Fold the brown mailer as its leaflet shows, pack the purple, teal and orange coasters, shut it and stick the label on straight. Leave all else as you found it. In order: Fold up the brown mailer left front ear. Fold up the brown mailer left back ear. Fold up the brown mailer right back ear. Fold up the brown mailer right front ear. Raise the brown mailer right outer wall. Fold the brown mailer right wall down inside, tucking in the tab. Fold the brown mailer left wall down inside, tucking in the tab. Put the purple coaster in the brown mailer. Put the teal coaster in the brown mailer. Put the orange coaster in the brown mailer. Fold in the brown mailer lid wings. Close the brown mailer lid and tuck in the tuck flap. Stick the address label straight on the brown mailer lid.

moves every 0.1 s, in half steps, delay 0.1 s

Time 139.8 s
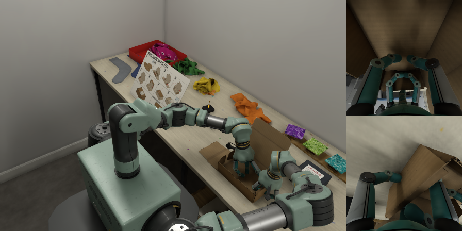C540 R603745414498599514440488579005t500485631i505506631m494506631e592655341 L588740435524594476542512590075t500515647i514492647m412440632e503684466

L454438554518500513500m491504495
R494504496 L452430556520498513500m491504496
L450426558518498515500m494502497e498440510
L454430552516500513500
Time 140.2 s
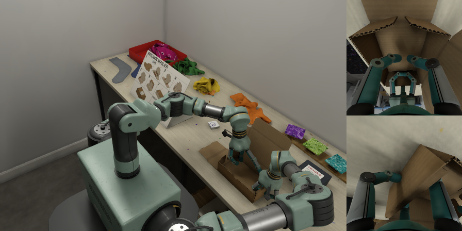C540 R603745414498599514440488579005t500485631i505506631m494506631e592655341 L582731444518597485541507591078t500515647i514492647m406443629e500674471

L467454535510500508500m499500499
L483478515
hold
hold
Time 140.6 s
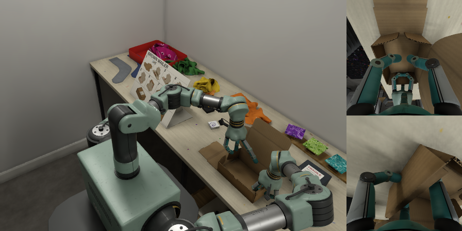C540 R603745414498599514440488579005t500485631i505506631m494506631e592655341 L576721451513599492540502592079t500515647i514492647m403444627e498665474

hold
hold
Lt500505500i504497500
Lt500513499i507495499m511506510
Lt500513500i514492504m515509513
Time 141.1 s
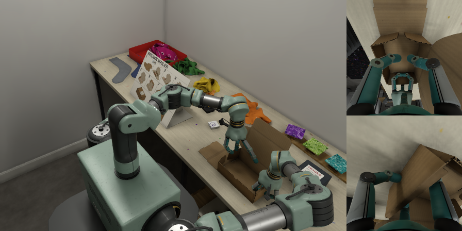C540 R603745414498599514440488579005t500485631i505506631m494506631e592655341 L576721451513599492540502592082t500517647i515491647m403444627e498665474

Lt500515500i517490504m515509512
Lt500514501i517490504m516509511
Li518490502m517510509
Lt500506500i518490501m517510508
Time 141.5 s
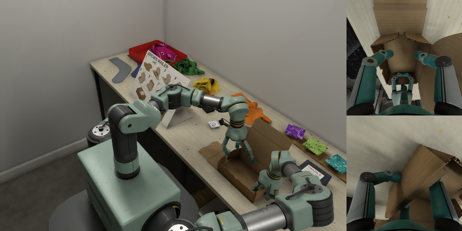C540 R603745414498599514440488579005t500485631i505506631m494506631e592655341 L576721451513599492540502592094t500536647i533481651m421454642e498665474

Li518490500m517510507
Li518490498m518510505
Li518490497m518510504
Li518490495m514508502
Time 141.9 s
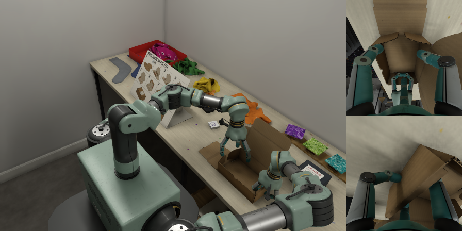C540 R603745414498599514440488579005t500485631i505506631m494506631e592655341 L576721451513599492540502592097t500539647i554469651m442466650e498665474

Li517490494m511507501
Li517490492m508505499
L496500498i517490491m507504499
L494498504502494504500i516490490m506503498
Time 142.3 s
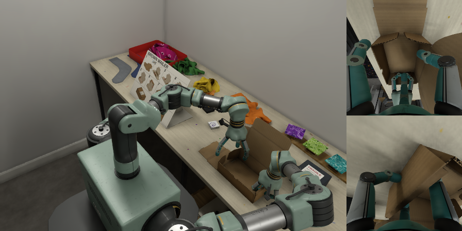C540 R603745414498599514440488579005t500485631i505506631m494506631e592655341 L576721451513599492540502592102t500539647i575457644m456474651e498665474

L494498512502488506500i516491489m505503498
L493496520502484508500i514492489m505503498
L493496520502484508500i510495491m505503497
L493496522504484508500i505497495m504503498
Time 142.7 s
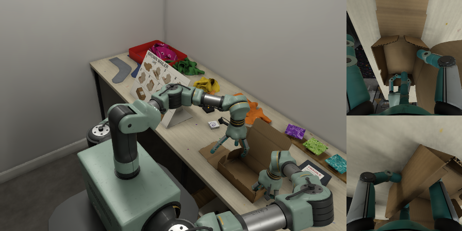C540 R603745414498599514440488579005t500485631i505506631m494506631e592655341 L575721454510599493534503594111t500539647i593446631m462478648e498664474

L491496520504482508500
L491496522504482508500
L491496520502482508500m501500500
L493496520502484508500
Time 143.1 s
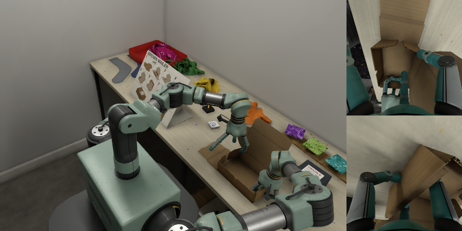C540 R603745414498599514440488579005t500485631i505506631m494506631e592655341 L574720458505600496523502597111t500539647i597444628m465480647e499662473

L493496518502484508500
L494496512
L494498504502494502500
hold
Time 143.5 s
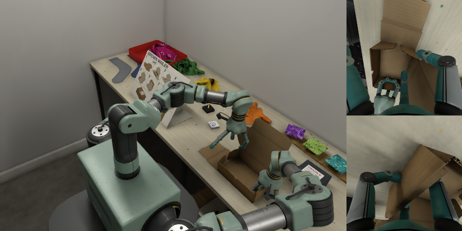C540 R603745414498599514440488579005t500485631i505506631m494506631e592655341 L574719461502600497515502599111t500539647i597444628m466480647e500660472

hold
L496502498
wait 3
L496504498
hold
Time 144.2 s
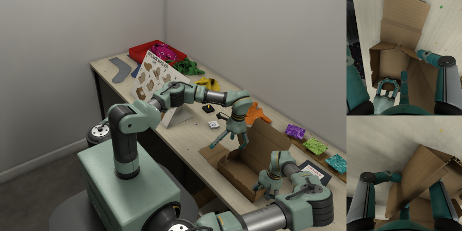C540 R603745414498599514440488579005t500485631i505506631m494506631e592655341 L574719461502600498514502599111t500539647i597444628m466480647e500660472

hold
hold
R494502498 L496520496
Rt500511493i488490487m511491488 L498540496
Rt500504498i500497496m500497497 L498558498
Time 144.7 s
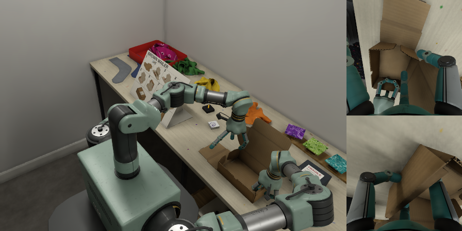C540 R603745414498599514440488579005t500485631i505506631m494506631e592655341 L574720462502600498514502599111t500539647i597444628m466480647e500661472

Rt500498501i509502501m492502501 L496560498
Rt500497502i510503502m491502502 L496558498
Ri511502502m491502503 L494554498
R496500498t500498502i508502502m494502502 L496538498
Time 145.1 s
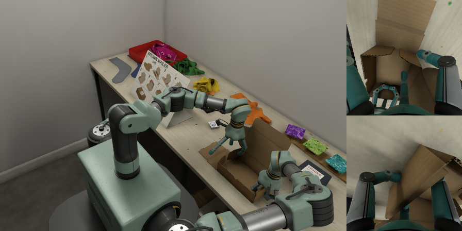C540 R603745414498599514440488579013t500483632i510508632m489508631e592655341 L574730461501600498515502599111t500539647i597444628m466480647e501667472

Ri506501501m496501501
hold
hold
Ri500499499m499499500
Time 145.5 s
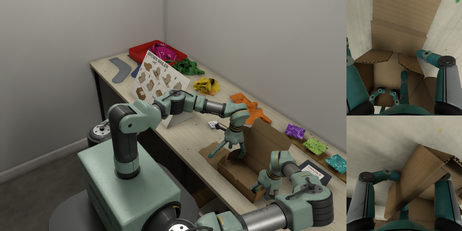C540 R603745414498599514440488579024t500481634i518510633m483510633e592655341 L574735462502600498514502599111t500539647i597444628m466480647e501670472

Rt500501499m500499500
Ri499498499
Rt500503498i497499498m503498498
Rt500506497i493497496m507496496 L494498498
Rt500509495i490495494m510494493
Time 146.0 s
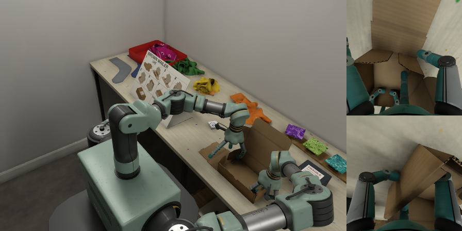C540 R603745414498599514440488579023t500481633i518510633m483510633e592655341 L574735461502600498515502599111t500539647i597444628m466480647e501670472

Rt500508495i491494494m510494493
Rt500506497i494496497m506496496
Rt500504498i498498499m502498499
Rt500502499i501499501m499499500
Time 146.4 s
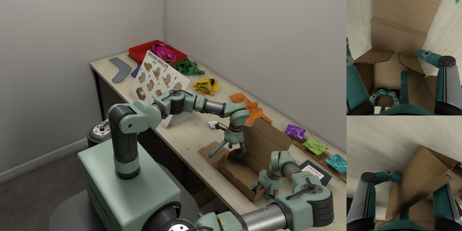C540 R603745414498599514440488579011t500485631i511508629m490508629e592655341 L574735462502600498514502599111t500539647i597444628m466480647e501670472

Rt500501500i503500502m498499502 Lt500487502m509505502
Ri503500502m497500502 Lm511506500
Rt500500501i503500501 Lt500486501m511507500
Rm497500501 Lt500482497m513508497
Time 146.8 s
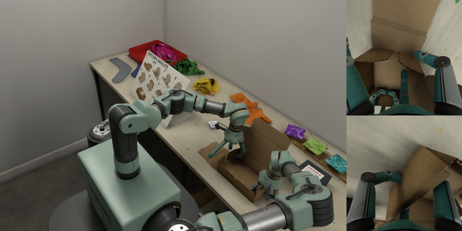C540 R603745414498599514440488579013t500485632i512508631m489508631e592655341 L574735462502600498514502599101t500531648i597444628m471483648e501670472

Ri502500501 Lt500481496m512507497
Rt500500499i502501501 Lt500482495m512507497
Rt500500499m499500500 Lt500482494m512507497
Lm511506496
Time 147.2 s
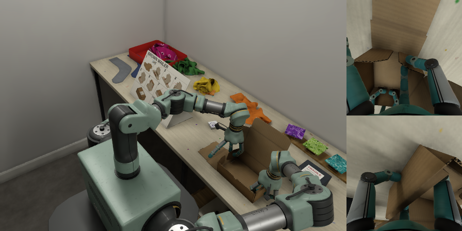C540 R603745414498599514440488579017t500484633i514509632m487509632e592655341 L574735462502600498515502599076t500510645i597444628m485492645e501670472

Rm499500500 Lt500490496m512507495
Lt500488494m512509493
Lt500486492
Lt500484490
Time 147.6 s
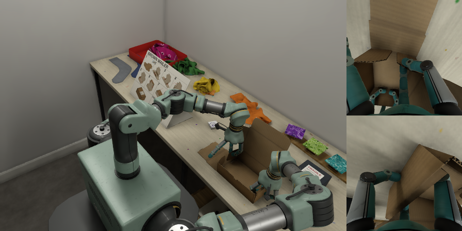C540 R603745414498599514440488579018t500483633i515510632m486509632e592655341 L574735462502600498515502599068t500502643i597444628m490492645e501670472

Lt500484489
Lt500484487
Lt500490491m507510498
Lt500490489m511514492
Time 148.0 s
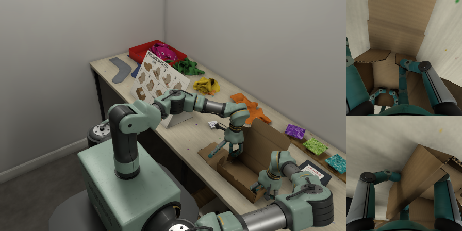C540 R603745414498599514440488579019t500483633i515510632m486510632e592655341 L574735461502600498515502599069t500498642i597444628m490489645e501670472

Lt500491489
hold
hold
Lt500489492m510513493
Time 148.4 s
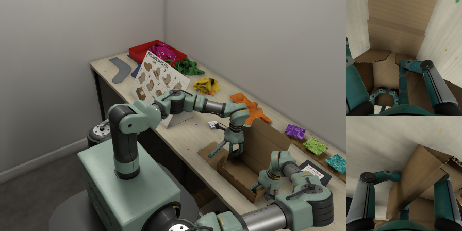C540 R603745414498599514440488579019t500483633i515510632m486510632e592655341 L574735461502600498515502599068t500499640i597444628m491490645e501670472

Lt500487493
hold
hold
hold
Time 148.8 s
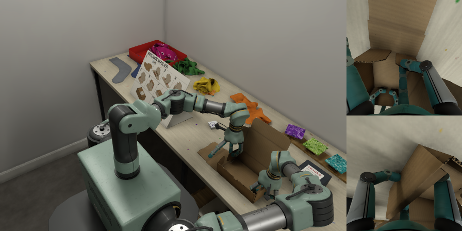C540 R603745414498599514440488579019t500483633i515510632m486510632e592655341 L574735461502600498515502599069t500499641i597444628m490490646e500670472

L492506496500498504500
L490512492500496506500
L488516490500494508500
L486520488500494510500
L486522490500494510500
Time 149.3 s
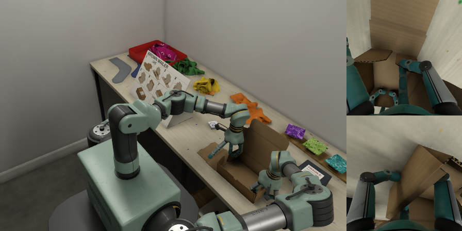C540 R603745414498599514440488579019t500483633i515510632m486510632e592655341 L574735461499600497513503599070t500498641i597444628m490489646e501670471

Rm499499500 L486524490498494510500
hold
L488518494
hold
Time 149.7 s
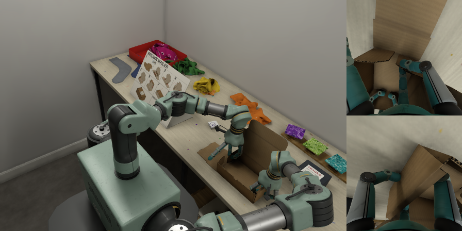C540 R603745414498599514440488579019t500483633i515510632m486510632e592655341 L573737460496600497509504599070t500497640i597444628m489489646e503671470

hold
L492516492502486502500
L498516488502472502500
L501516484502462502500
L501516484502460502500
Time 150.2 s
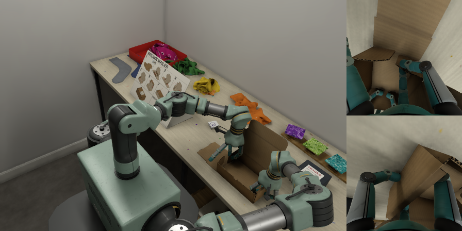C540 R603745414498599514440488579019t500484633i515510632m485510632e592655341 L573737459496600497503503600071t500497640i597444628m489489646e503671470

L501516484502458502500
L498516486504460500500
L496516488506472496500
L494514492508486494500
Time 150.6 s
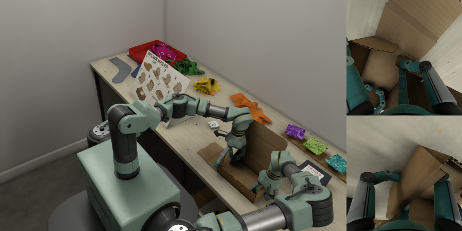C540 R603745414498599514440488579019t500484633i515510632m485510632e592656341 L575737457498600497478502598072t500496639i597444628m489488646e504673468

L492514494506496494500t500501501
Lt500503501i497501502
Ri500499500 Lt500503501i496501503
Li496501503
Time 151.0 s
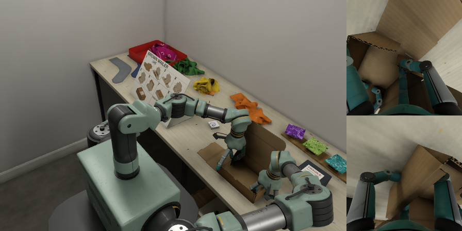C540 R602745414498599514440488579019t500484632i515510632m485510632e592656341 L575737456502600500473500596069t500500641i598444627m490490645e502674470

Lt500495497i496501503
Lt500489495i498500502m510511493
Lt500484491i499500501m510512493
Rm500499500 L494514500502498500500
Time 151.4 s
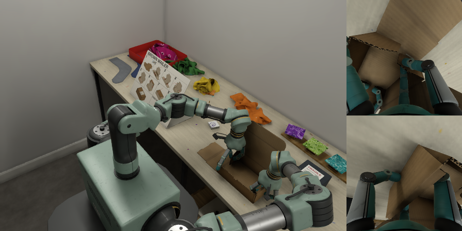C540 R602745414498599514440488579019t500484632i515509632m485510632e592656341 L575737456502600500473500596067t500502642i596444628m490493645e502674470

Rm500499500 L494514498506498496500
R498496500502500496500t500499500i501501500m499501500 L492514498508498492500t500497498i499501501
R502488508511500484500 L492514496510500488500t500496496i499502502
R506482512519500475500e498488504 L490516498512500488500t500494494
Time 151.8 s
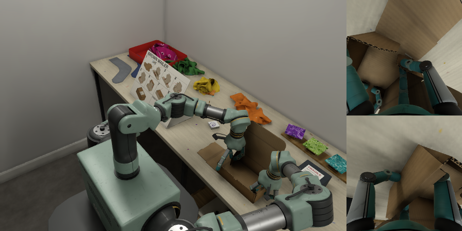C540 R603745414498599514440488579019t500483633i515509632m485510632e592655341 L575737456504600502472499596069t500500642i597444627m490491645e502674470

R510482514523502469500e500492498 L492516498512500486500t500490492i497503504
R510484510523502467500e502502494 L492516498512498486500t500487490i494504506
R510488510521504467500i500499500e506524488 L492516498512498486500t500483488i492504508
R508490508521504467500e509540484 L492516498510498488500
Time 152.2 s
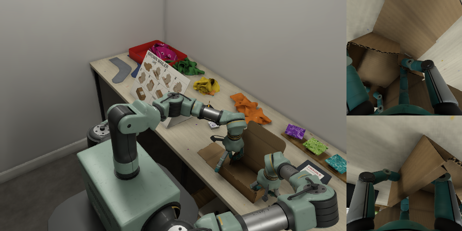C540 R605742417515596526439488578023t500482633i517511633m484511632e592651338 L575738456511599508472495596069t500501641i599444626m490492645e499675473

R508494508523504469500i499499499m500499500e508548486 L492514498508500492500
R508494508525504469500t500502499e509556484
R508494508525504469500i499498499m501499500e506560488
R508494508523504471500e506562488
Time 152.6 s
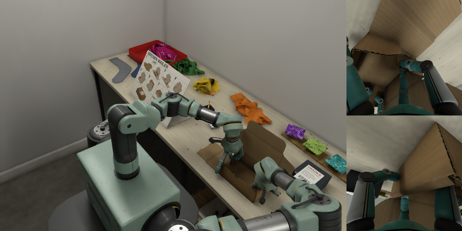C540 R607740419533587538438490578022t500482633i516511632m484510632e594656333 L574738456517598512472493596068t500499640i596445628m489491646e497676474

Rt500502499 Le512522486
hold
hold
hold
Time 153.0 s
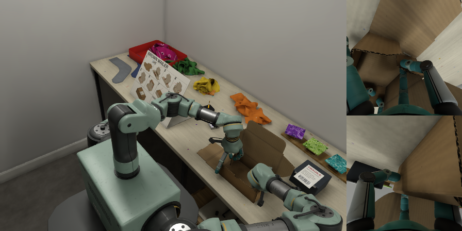C540 R609739420544577545439489578021t500483632i516510632m485510632e595663330 L575738456517598512471493596069t500498640i596445628m489491646e497676474

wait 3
R494500500
hold
Ri500499500
R496502500
